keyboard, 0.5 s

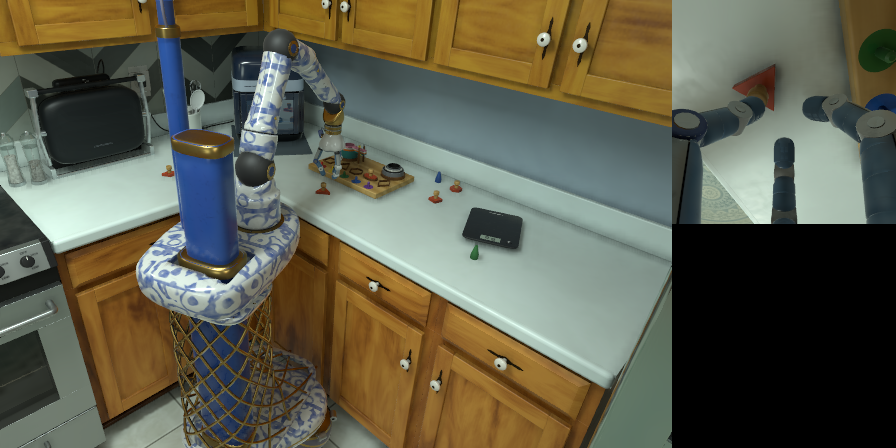R 13 719 1624, -1 100 -1, 100 1 -5, 34, tips 0 -25 147, 22 12 147, -21 13 147. Base. Camera 795, 2 50 87, 100 -4 0

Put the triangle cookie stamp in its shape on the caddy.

> a20 f3 s10 e2 l1
